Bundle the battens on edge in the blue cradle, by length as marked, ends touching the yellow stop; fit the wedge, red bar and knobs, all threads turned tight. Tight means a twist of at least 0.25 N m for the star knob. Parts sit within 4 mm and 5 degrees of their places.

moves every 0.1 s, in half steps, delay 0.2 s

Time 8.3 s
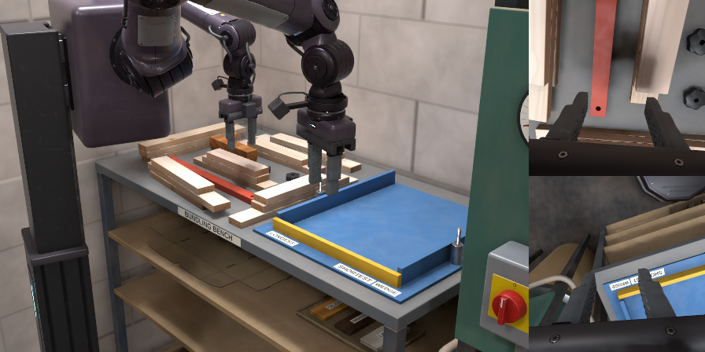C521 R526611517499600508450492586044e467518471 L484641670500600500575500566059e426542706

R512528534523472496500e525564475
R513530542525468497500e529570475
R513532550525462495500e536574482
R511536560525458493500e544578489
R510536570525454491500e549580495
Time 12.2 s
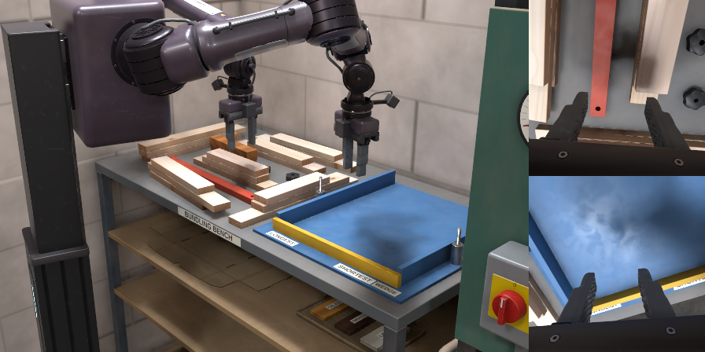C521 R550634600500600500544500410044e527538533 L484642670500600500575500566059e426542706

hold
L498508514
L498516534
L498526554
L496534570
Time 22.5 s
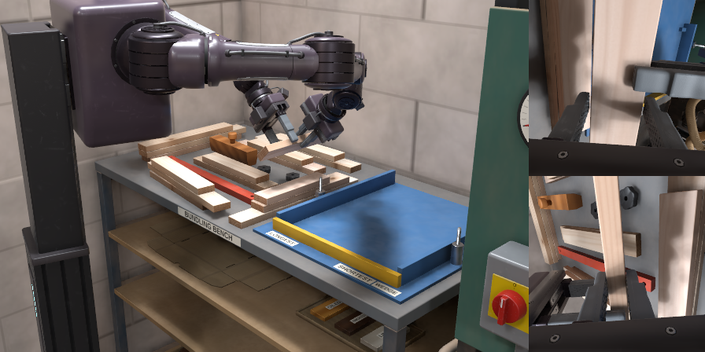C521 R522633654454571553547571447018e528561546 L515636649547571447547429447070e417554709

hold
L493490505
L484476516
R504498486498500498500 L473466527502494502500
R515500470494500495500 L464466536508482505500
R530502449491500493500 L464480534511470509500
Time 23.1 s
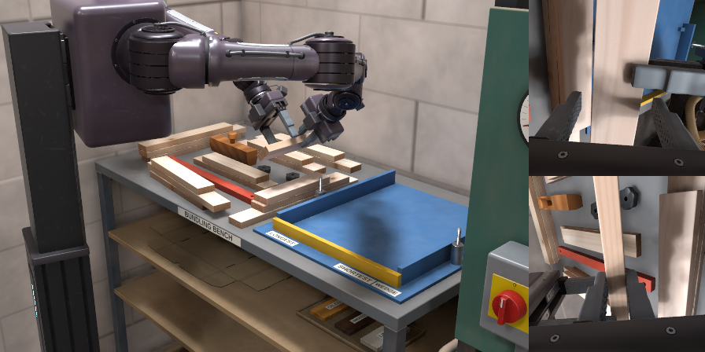C521 R522633654454571553547571447018e528561545 L512632652547571447547430447072e411552710

R544506430487500489500 L471502525512460515500
R556510416483500486500 L478516518514456520487e508490499
R560512410481500486500e500462480 L478520516512456519500e523486496
R560512412481500486500 L476520515510456521500
R558510412482498484500 L474520515510454521500
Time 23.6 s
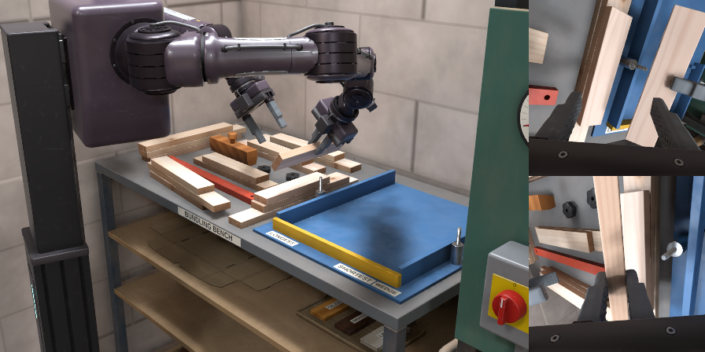C521 R534635637462581544553559439018e529553538 L504631660550582472572442461072e405550710

R556512412482498484500 L472520515507454523500
R558512410484500484500 L470518515504456523500
R560514410483500486500 L472518513504456523500
R560514410481500486500 L472518513501454524500
R558514412482500484500 L471518511497454524500e554488486
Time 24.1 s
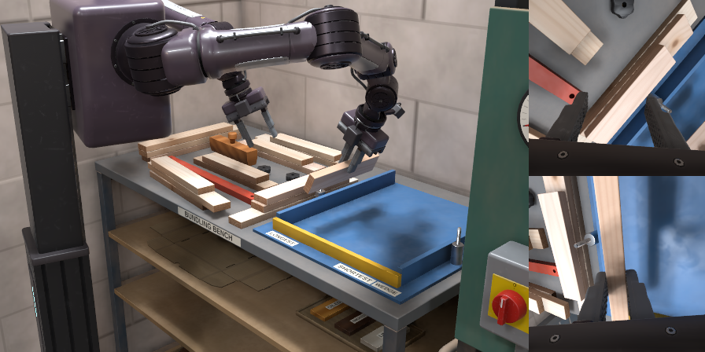C521 R551639613474592530561539431018e528547531 L497637665539592497592461494059e416547709

R558514412482500484500 L471518511498454522500
R558514412482500484500 L469516511496454522500
R558514414482500484500e501508494 L469518511491454523500
R556512416484500484500e503522492 L471516509492456521500
R553514419483500486500 L473516507490458519500
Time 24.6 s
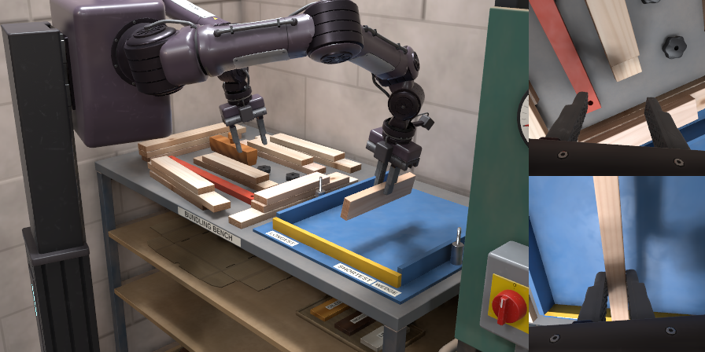C521 R569643588489598513565517426018e528545528 L489642668516598506592483536059e425546707

R544510430485500488500 L477512506490464515500
R530504451491500491500e502516500 L481508506493474509500
R517500472495502493500e502518500 L486506502495486506500
R503500488
R498498498
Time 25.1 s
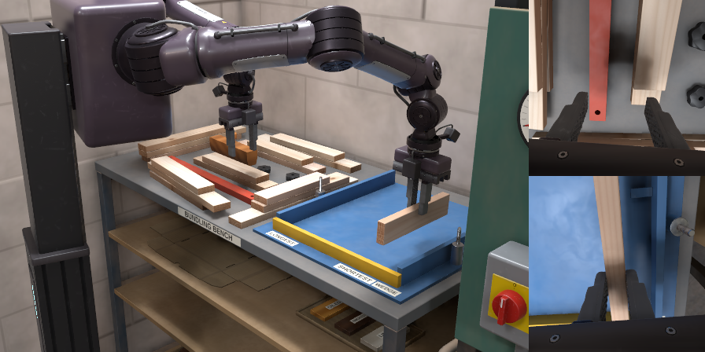C521 R581646570499600501566501425018e528548525 L484646670501600501576499565059e426549707

L500498500500500500500
hold
hold
hold
L496498500
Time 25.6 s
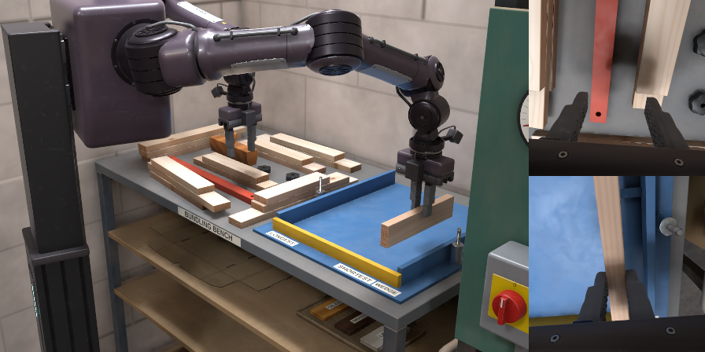C521 R582646570500600500566500425018e528549525 L483646670500600500575500566059e426549707

R494498501 L496498502
R494498503
hold
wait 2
R498514498 L496504520
R496532498 L493510544
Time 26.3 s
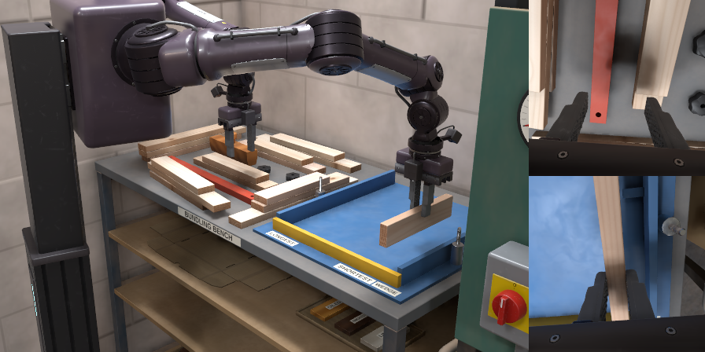C521 R581646570500600500566500425018e528549525 L483646670500600500575500566059e426549707

R496546498 L492516568
R494552497 L493522584e473504507
R496546498 L493536582500502500500
R496532498500498500500 L494550568
R493516491 L494562538
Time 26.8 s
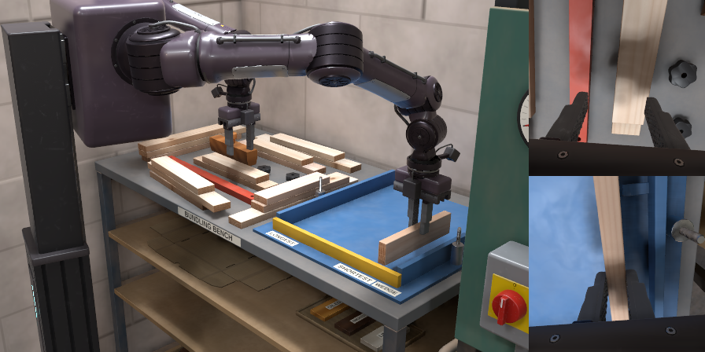C521 R581659570500600500566500425018e529555527 L482652689500600500576500565059e418551709

R489506487 L497562512
R490502483 L498550498
R490500483500502500510 L498534496
R490502485498500500504 L498516498
hold
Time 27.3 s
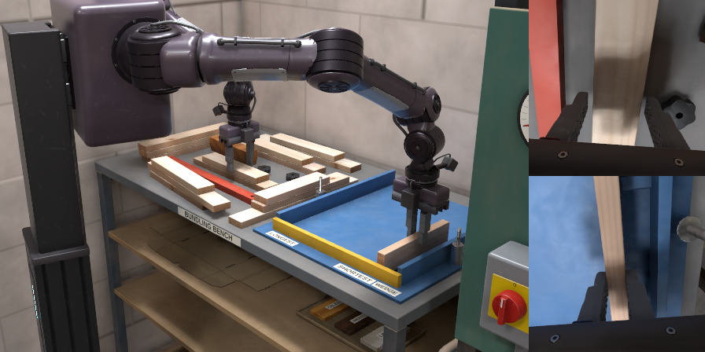C521 R581661568501600501566501425018e529556525 L481667694500600500576500565059e421557709

hold
L498496496500500498460
L500498498500500498460
L500500500500500500460
hold
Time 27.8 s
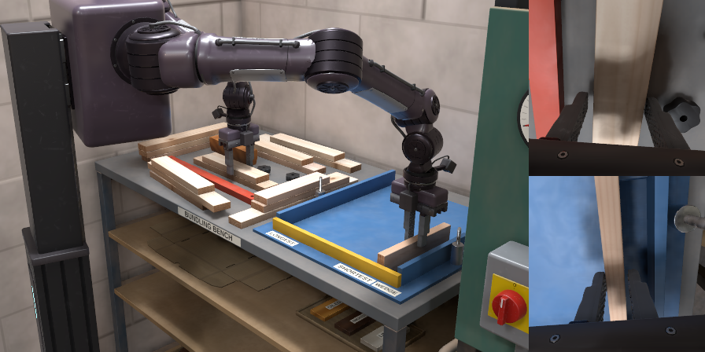C521 R579662566500600500566500425023e528556524 L481668693501600500576500565059e421557709

L498498500500500500460
L498498500500500500490
R498496498 L498494498500500500490
R500484500 L498476498500500500490
R502470502 L498452500
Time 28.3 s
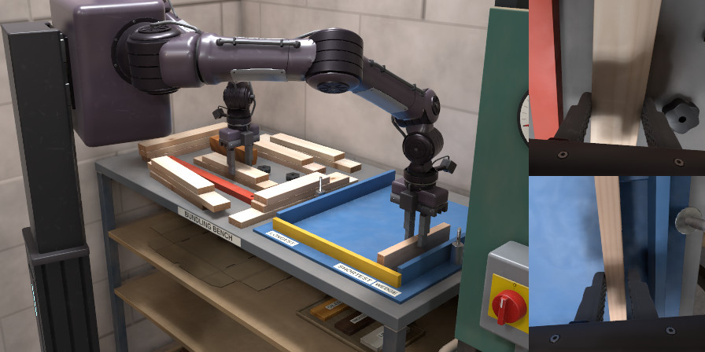C521 R580662567500600500566500425023e528556524 L481668694500600500576500565049e421557709

R500450502 L496426500
R496436502502500500521 L498408496502502500500
R482432518504500504500 L508410487505514494500
R469440539507500509500 L517424476507526489500
R459456558513500511500 L526454469510536485500
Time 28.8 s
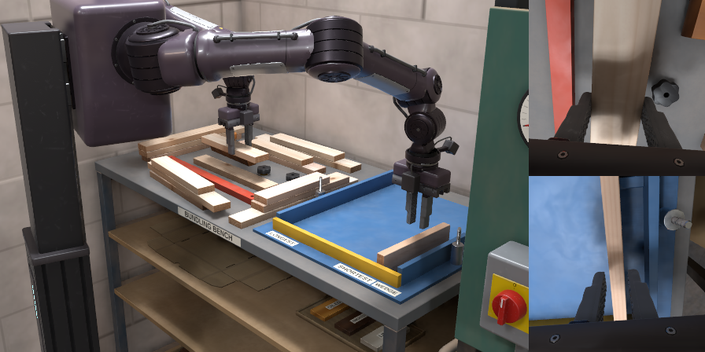C521 R579648569499600501566502425028e528549522 L482648692502600501579497561049e414551710

R454472569515500514500 L532482463510542483500e510486497
R449480575515500514500 L535492460510544481500
R447482577517500514500 L535492458508544479500
R447482575517500514500 L533492455505544476500
R447482575517500514500 L531492455503544476500
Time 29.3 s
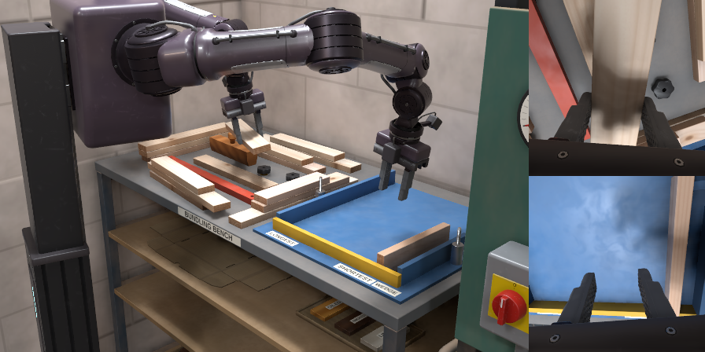C521 R566640588487598515565520427043e528548524 L492642683521598506594478526049e414548709

R447482575517500514500 L531490455501544476500
R449482575517500514500e503504527 L533490455499544476500
R451480575517500514500e503506528 L533490453498544478500
R449480575517500514500 L531490453496544477500
R450482573517500514500 L530490451493544477500
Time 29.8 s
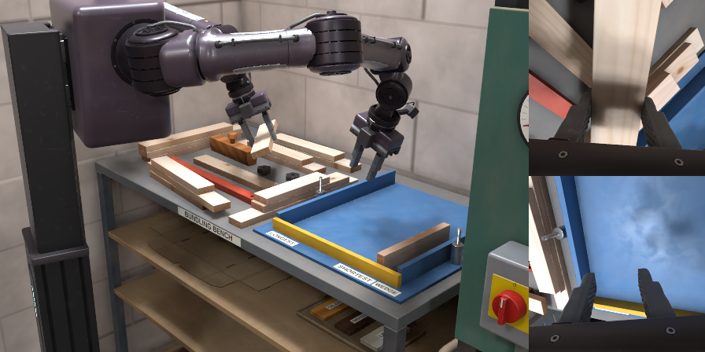C521 R552635609474592529561539431043e529550529 L501640670542591493589457485049e411551710

R450482571517500514500 L530490451492544479500
R450480573517500514500 L530488451490544479500
R450480573517500514500 L528488449488544481500e520502498
R450480573517500512500 L526488451488542483500
R450480573517500512500 L523490456488538483500
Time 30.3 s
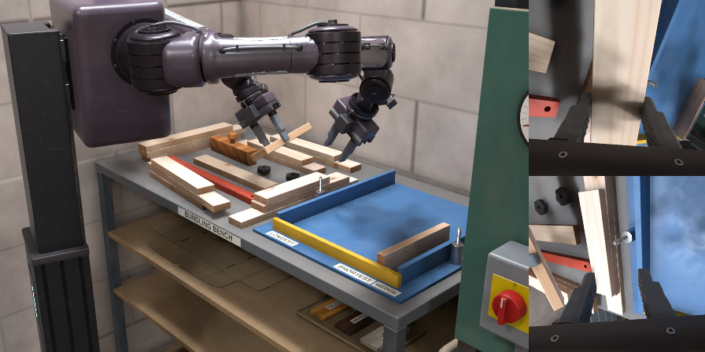C521 R538630630462582542554557438043e529556535 L510637657550579465566439456049e411553710

R450484571517500514500 L516492466489530487500
R452492565515502512500 L509492477493520493500
R460506552509502507500 L504496486496510498500
R466520538
R475524527502500502500 L498498498500500498500
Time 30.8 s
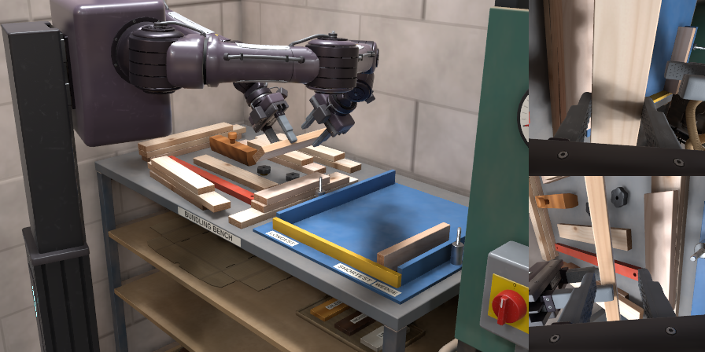C521 R526628649454572552547570446043e528563543 L515636649547571447547429447049e417554710

R482520516502500500500
R491510505 L498498498500500500500
hold
hold
hold
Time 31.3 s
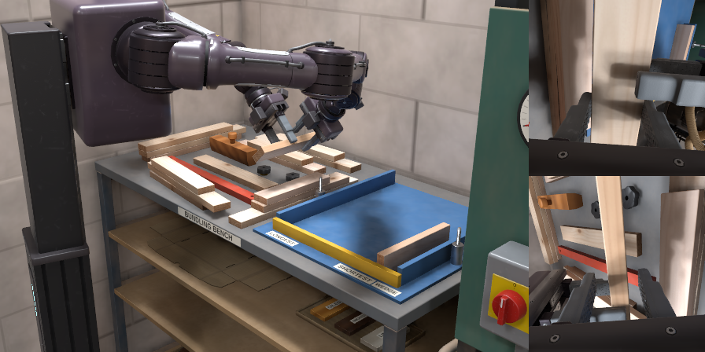C521 R522632654454571553547571447043e528566546 L514636649547571447547429447049e416555710

hold
hold
R498500496
R501500494
hold
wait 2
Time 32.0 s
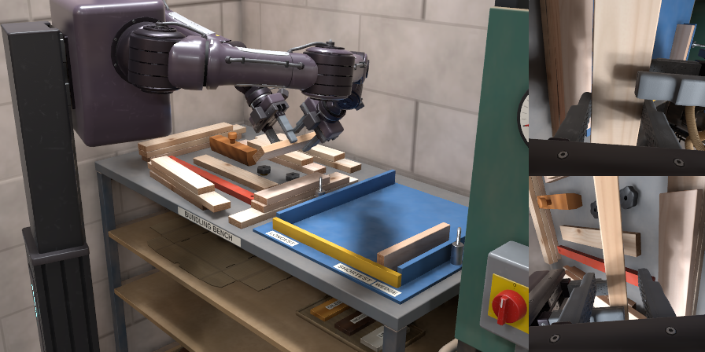C521 R522633654454571553547571447043e528566546 L515636649547571447547429447049e416555710

R498498498500500500471
hold
hold
hold
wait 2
L498498498500500500523
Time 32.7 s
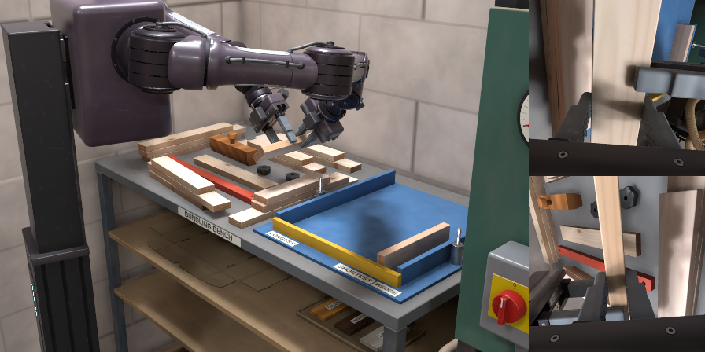C521 R522632654453571553547571447019e528566546 L515636649547571447547429447049e416555710

R498498496500500500494
hold
hold
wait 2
L492490503
L482474514
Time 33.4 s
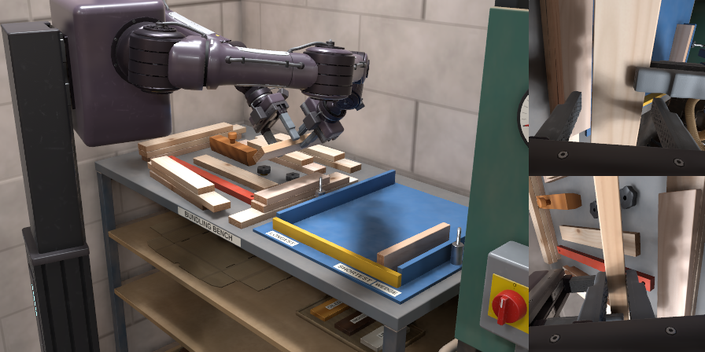C521 R522633654453571553547570447019e528566546 L515636649547570447547429447072e416555710

R505498489498500498500 L478466532504494502500
R517502470493500493500 L478466550507482507500
R534506447487500489500 L488480557509470511500
R548508427482500484500 L500502554512462515500
R560510416478500481500 L509518549514456518487e520486498
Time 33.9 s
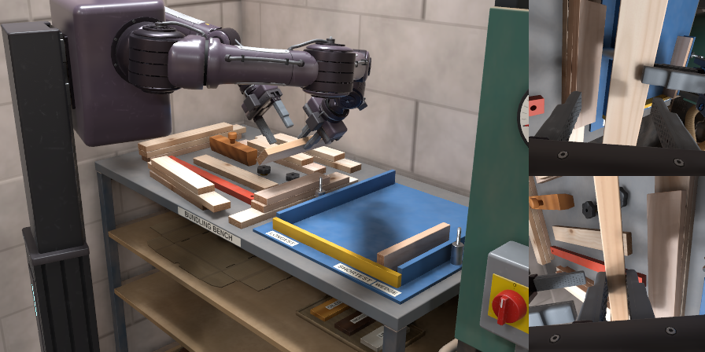C521 R526633648457576549550565443019e528563544 L510629660550575456557434451072e406552710

R564514411476500479500 L513520548514454520500
R565514409476500479500 L511520549512456521500
R565514409476500479500 L509518549510456521500
R565514409474500479500e498466498 L507518549508454521500
R563514408474500479500 L505518549506454523500
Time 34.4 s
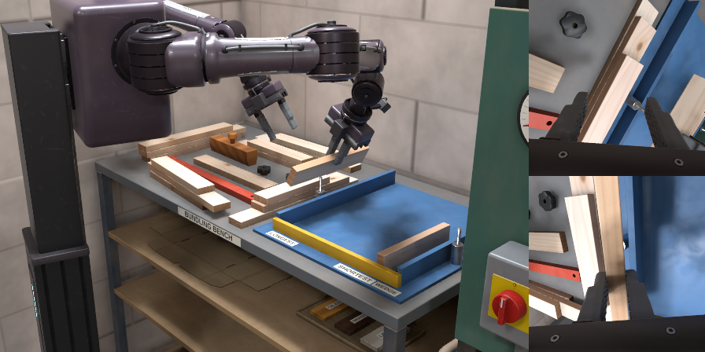C521 R545638624474592530561540431019e529554537 L513634675546588486584452475059e414549710

R563514408476500479500 L503518549504456523500
R565516409476500479500 L505518547502456522500
R565516409476500479500 L505516545500454522500e561494481
R562516410476500479500 L503516543498454522500e561498479
R560514412476500479500 L503516543494456521500e561506477
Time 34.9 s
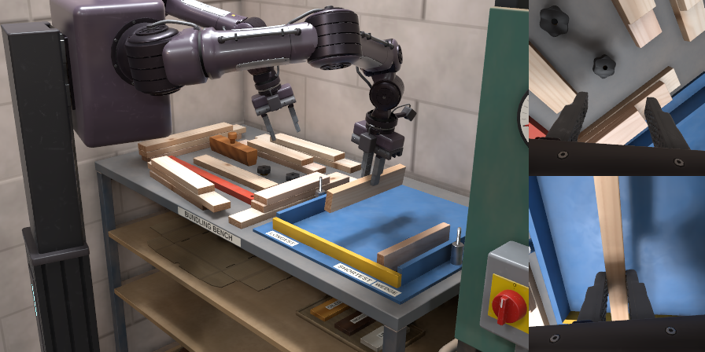C521 R563642599493599508566510425019e529548535 L514640689528596504595472515059e428547706

R560512416476500479500 L503518543492456521500e559506474
R548510429480500484500 L503516543492456521500e555510474
R534506449485500488500 L502514540492458519500
R519502470491500493500 L500512532492464515500
R506500487496500496500 L502508522493474511500
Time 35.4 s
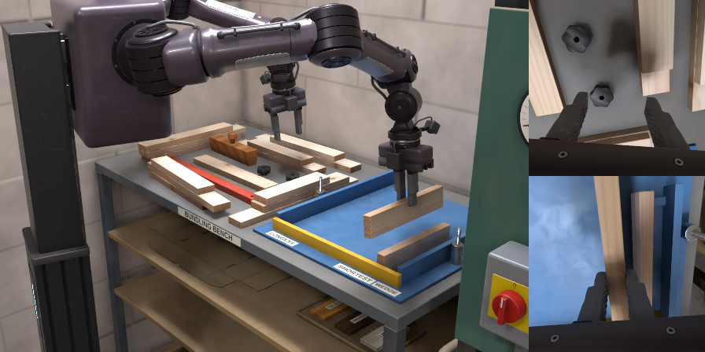C521 R579646579510599488565485426019e528547534 L516645701506600504583493555059e442549700

L499504512495486506500
L498500504498494502500
L496498500
hold
hold
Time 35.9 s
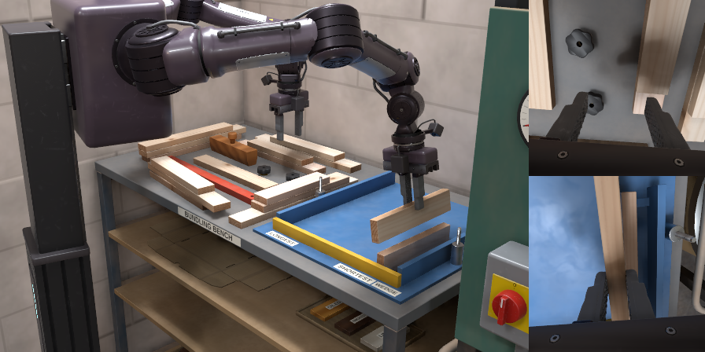C521 R580646578512598487565482426019e528547534 L516646704500600500575500566059e446551698

hold
hold
R496498500
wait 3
R496514500498500498500 L496504520
R494530499494500495500 L493510544
R494546501492500495500 L490516569
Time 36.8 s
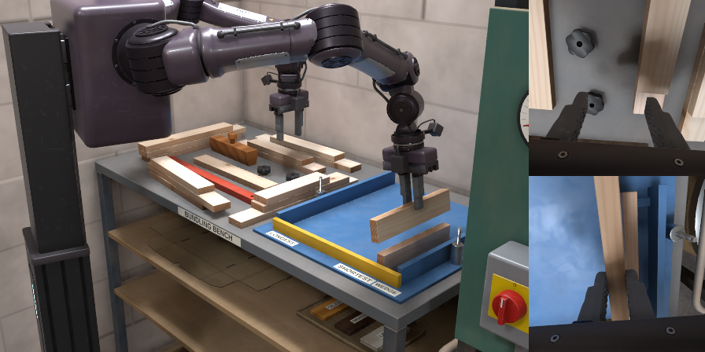C521 R579648578512598486565482426019e529548534 L516647706500600500575500566059e446552698

R494552501493500493500 L490522585502502500500
R494546499 L489536583
R496532498498500498500 L490546569
R493516491 L492558537500500498500
R490506483 L497562508
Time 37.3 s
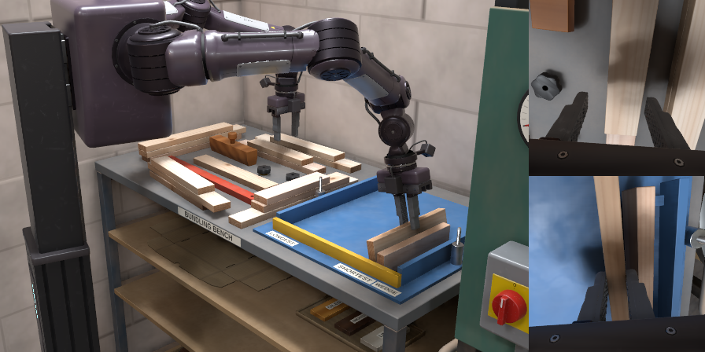C521 R579660578516597481564475427019e529555539 L514656727499600500576501565059e451559695

R490502481 L496552498
R492500483500500500510 L496532496
R490502485498500500504 L494514495
R489502487 L495502493502500500460
R489502487498500502500 L491496493502500500460
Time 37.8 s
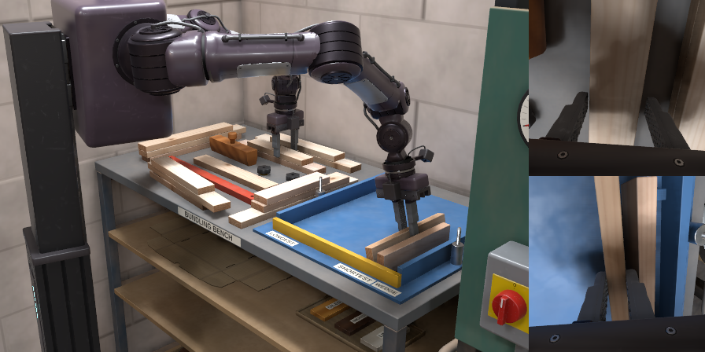C521 R578661576517597482564475427019e529554536 L514668729500600500576500565059e455568690

L493496493500500500460
L494498497500500500460
L496500496500500500490
L494498497500500500490
R498496500 L494496497500500500490
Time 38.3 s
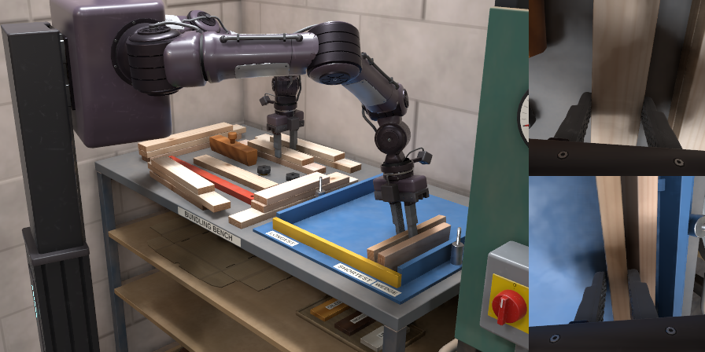C521 R577662575516597481564475427023e529555536 L514668729500600500576500565049e455568690

R498486502 L494476497
R500472504 L494452495
R498456502 L492424495
R494444501502500500521e496470500 L491408493500502498500e482440520
R489436511504500504500 L495408475503512494500
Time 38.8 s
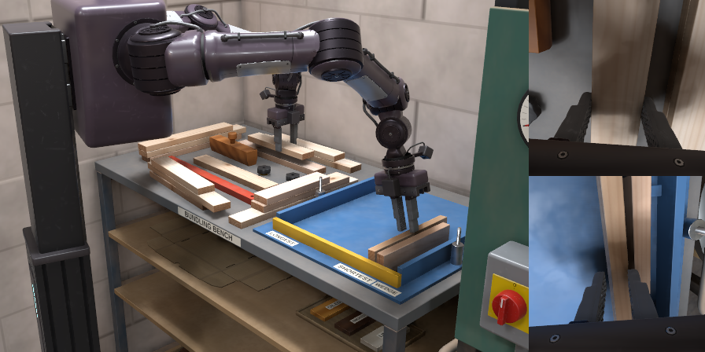C521 R577656576517597481564475427023e529552535 L514659729500600501576500565049e452562694

R477436526507500509500 L495424455507524491500
R465450546515500512500 L497454439510536487500
R457468562520500516500 L500480428510542481500
R452480565522500519500 L500492424508544479500
R450482569522500519500 L501492422506544479500
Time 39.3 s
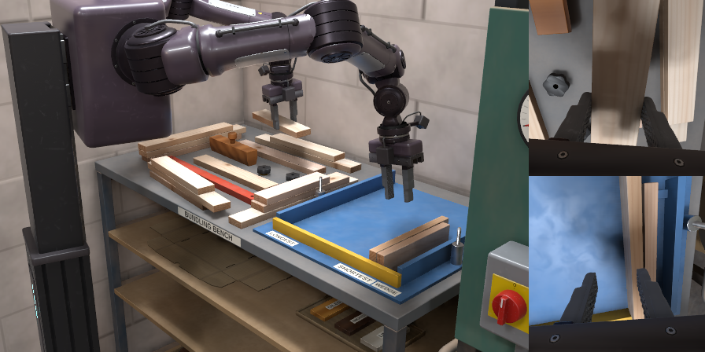C521 R570642586508599492566489426044e528545533 L514642716512599506589486543049e435548703

R448482569522500521500 L501490420504546478500e460494514
R450482569522500521500 L501490420502546478500
R450482569522500519500 L499490419500544478500
R450482569522500519500 L501490418501544476500
R450482569522500519500 L499490417499544476500
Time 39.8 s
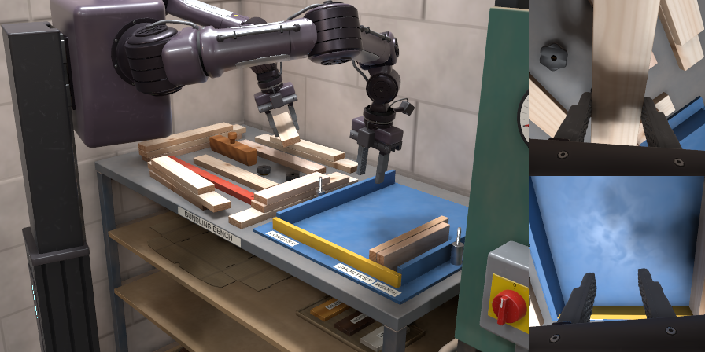C521 R556637605489599512565516426044e528547534 L515640695534594500594466501049e422548708

R450480569522500519500e503512512 L497490417494544477500
R450480569522500519500e502512514 L499490417492544479500
R450480567522500519500 L497490415492544479500
R450480567522500519500 L495490415490544479500e498506500
R452478567524500519500 L495488415488544481500
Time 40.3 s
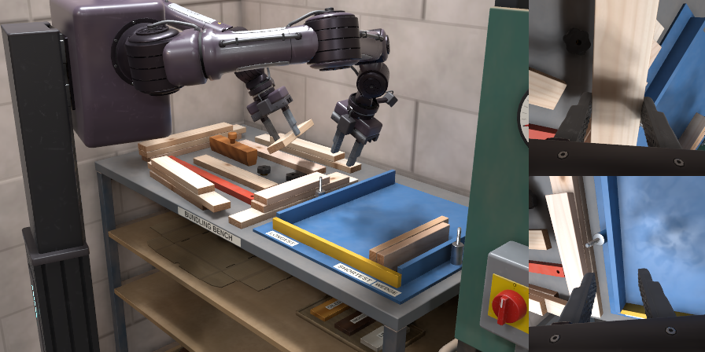C521 R543632625472590532560543432044e529551537 L515638672549584478577446465049e415551710

R452478567524500519500 L495488419488542483500
R450480565522500519500 L495490423488540485500
R453486563520500518500 L495492441489532489500
R455494557516500516500 L494494461491520493500
R463510546511500509500 L496496479494510495500
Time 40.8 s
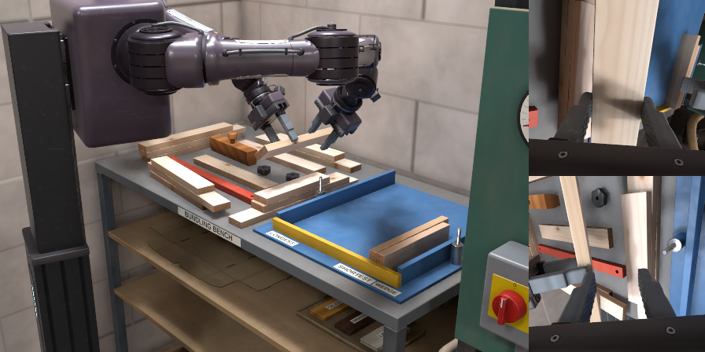C521 R529627644456575549550566443044e529559541 L515636651548572450550431448049e416553710

R470522535
R477522522502502500500
R485516512
R492510503
hold
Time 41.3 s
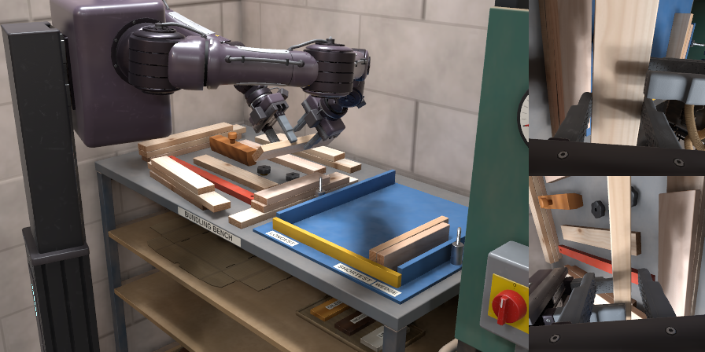C521 R522632654453571553547571447044e528565546 L514636649547570446546429447049e416554710

hold
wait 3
R499498494 L498498496
hold
hold
hold
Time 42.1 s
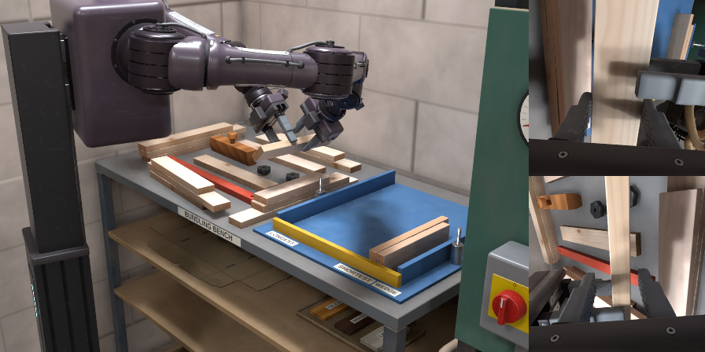C521 R522632654454571553547570447044e528565546 L514636649547570446546429447049e417554710

R498498498 L498494500502498498500
R498498498500500500471 L498494500504496496500
L496494500
hold
hold
hold
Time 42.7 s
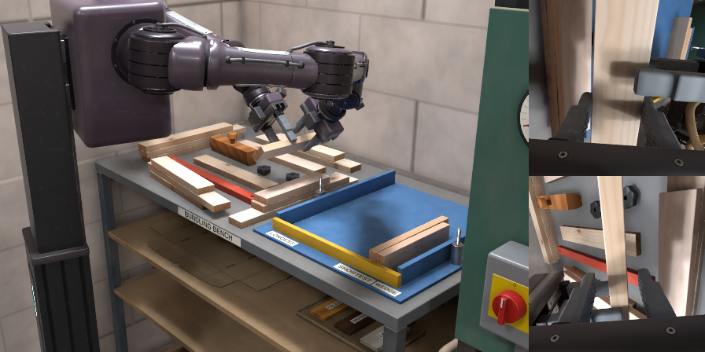C521 R522632654454571553547570447042e528565546 L514635649549570449546429447049e415554710

hold
L498498496500500500523
hold
R498498496502498500494
hold
hold
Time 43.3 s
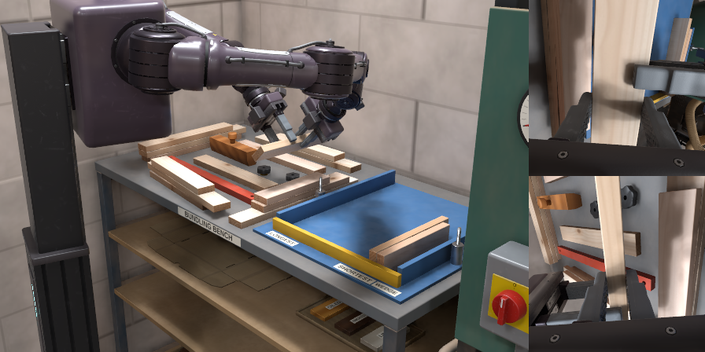C521 R522632654453571553546571447019e528565546 L514635649549571449547429447049e415554710

hold
L498496500
L489486509
R500498496498500498500 L478472518500498502500
R510500481494500495500 L465464526504490504500
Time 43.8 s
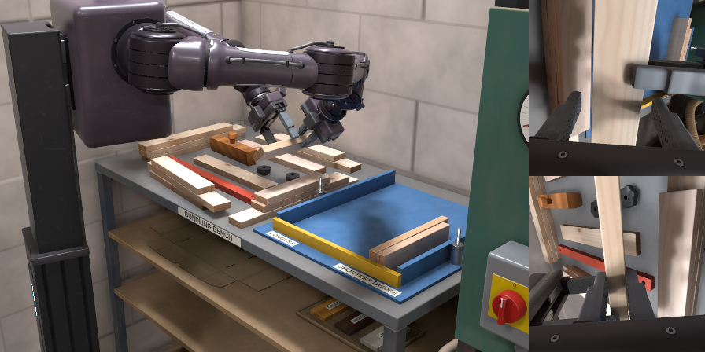C521 R522633654453571553547571447019e528565546 L513634650549571449546429447072e414553710

R522502462491500491500 L454466531507480507487
R539506440485502486500 L455484521511470513500
R551508423480500482500 L463506506514462518500e494486499
R560512414476500481500 L468516500514458520500
R562514414476500479500 L466516502512458521500
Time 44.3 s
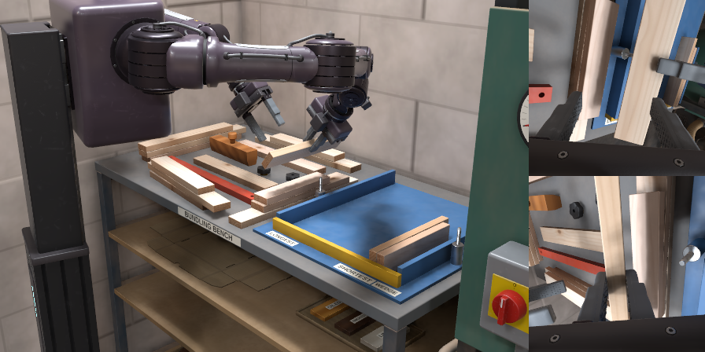C521 R530634642462581544554559440019e529560542 L503629657551579466564438455059e402551710

R562516414476500479500 L461516504510458521500
R560514414474500479500 L462516502508458521500
R560514412474500479500 L460516502506458523500
R560516412476500479500 L460514500505458525500
R560516412476500479500e498478500 L460514500503458525500e562476489
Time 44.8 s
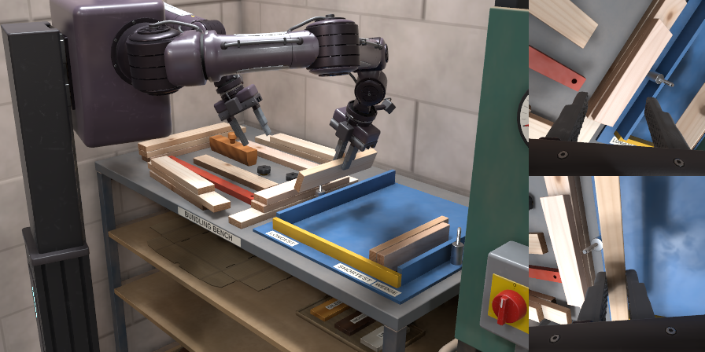C521 R548639618479595523563531429019e529552538 L493634658542590492588457482059e410548710

R562516412474500479500 L460514498501458524500
R562514414474500477500 L458514497499458524500
R558514416476500477500 L456514497497458524500
R555512420478500479500 L456514497493458523500
R551510425478500481500 L458512495494458521500
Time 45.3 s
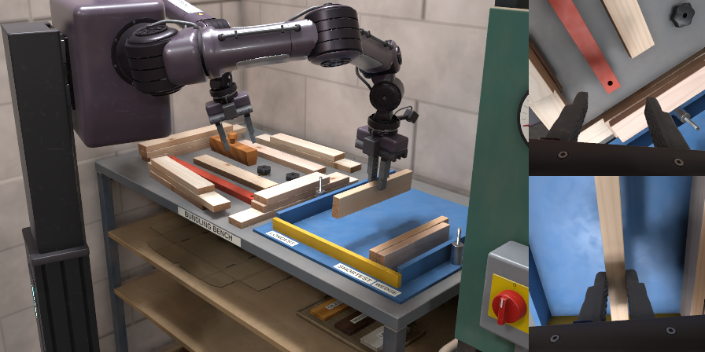C521 R566644595500600500566500425019e528547536 L482638658521598505596479519059e423544707

R539508442483500486500 L460512496492460519500
R524506462489500491500 L462512494492464519500e508500499
R510502481 L470508495492472515500
L480504496495480509500
L488502499
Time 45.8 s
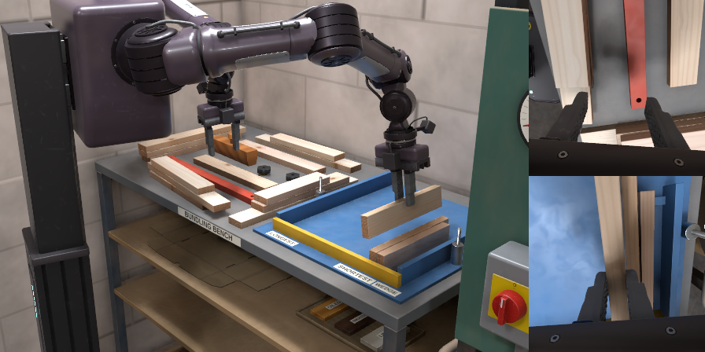C521 R576646582511599487565483426019e528547535 L472641656502600501585498553059e426545706

hold
hold
R498498498
R498500498 L496500500
R496514500496500498500 L481506506
R494530499494500495500 L460514516
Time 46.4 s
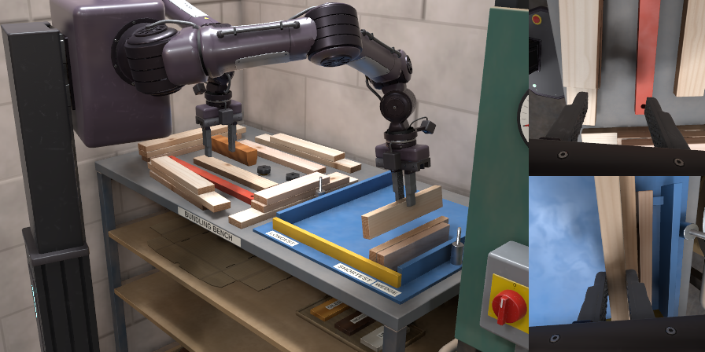C521 R576646581511599487565483426019e528547535 L471642656500600500583500556059e425545707

R492544501493500493500 L438524529
R492552501493500491500 L422532536
R494546501495500493500 L415536539498498500500
R496532500 L422540536
R495516491 L447552524e432538498
